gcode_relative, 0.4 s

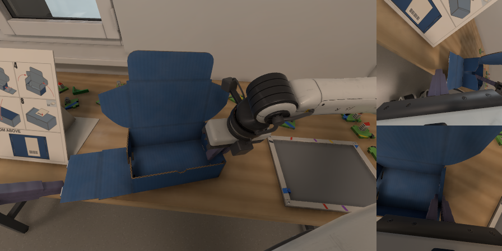R 390 -201 35, 33 10 -94, -11 -98 -15, 9. L 436 186 42, 26 -66 -71, 17 -69 70, 0. Base. Camera 145 -30 444, 65 -26 -71, -37 -93 0

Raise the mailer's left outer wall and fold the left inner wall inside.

T1 G91 G1 X0.1 Y1.2 Z-1.0 A-1.9 B0.3 C0.0 S1.4
T2 G91 G1 X-7.0 Y-38.7 Z17.3 A0.0 B0.0 C0.0 S35.1
